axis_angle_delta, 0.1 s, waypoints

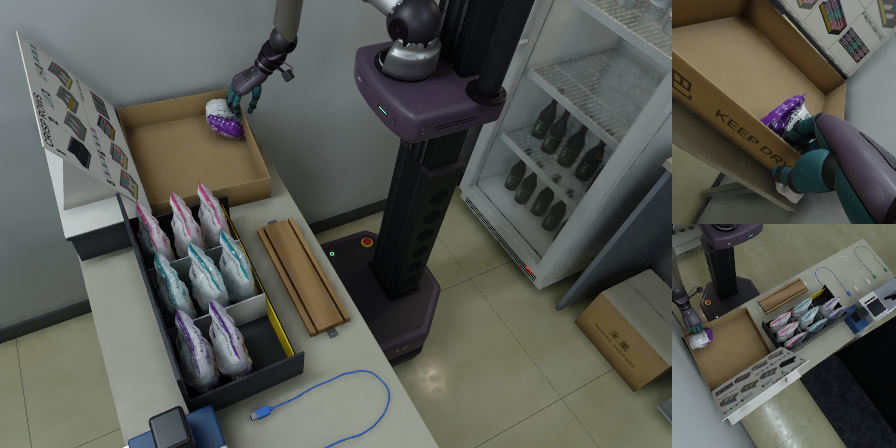R 331 -349 907, 0 -7 -100, 100 3 0, 21, tips 15 41 125, 21 78 125, 4 77 126, -13 76 122, -27 74 109. Base. Camera 683 838 1896, -32 -55 -77, -90 42 8

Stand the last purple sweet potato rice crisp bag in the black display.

position: 0.0 -0.1 -0.1; rotation: -0.20 0.04 -0.98 0.5; gripper: 1.4; thumb: 0.0 0.8 -0.1; index: 0.0 -0.3 0.0; middle: 0.0 -0.3 -0.1; little: 0.0 0.1 0.0
base: 0.0 0.0 0.0
